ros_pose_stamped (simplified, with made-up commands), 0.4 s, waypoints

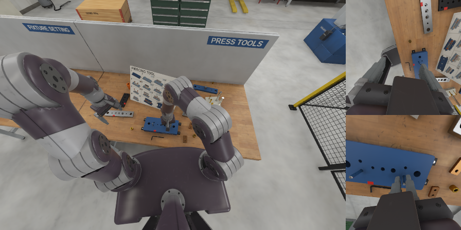R 383 -4 63, 0 0 -100, 13 -99 0, 16. L 358 297 313, 1 0 -100, 82 -58 0, 94. Base. Camera 9 -4 863, 50 -5 -86, -9 -100 0
right_pose: {position: {x: 0.3828, y: -0.0038, z: 0.0630}, orientation: {x: 0.998, y: 0.063, z: 0.000, w: 0.001}}
right_gripper: {position: 0.0163}
left_pose: {position: {x: 0.3580, y: 0.2971, z: 0.3133}, orientation: {x: -0.888, y: -0.460, z: -0.004, w: 0.000}}
left_gripper: {position: 0.0940}
base: {forward: 0.0000, left: 0.0000, turn_left: 0.000}

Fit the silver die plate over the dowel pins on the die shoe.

right_pose: {position: {x: 0.3892, y: -0.0120, z: 0.0872}, orientation: {x: 0.999, y: 0.051, z: -0.002, w: 0.001}}
right_gripper: {position: 0.0564}
left_pose: {position: {x: 0.3580, y: 0.2970, z: 0.3131}, orientation: {x: -0.888, y: -0.460, z: -0.004, w: 0.001}}
base: {forward: 0.0000, left: -0.0001, turn_left: 0.000}
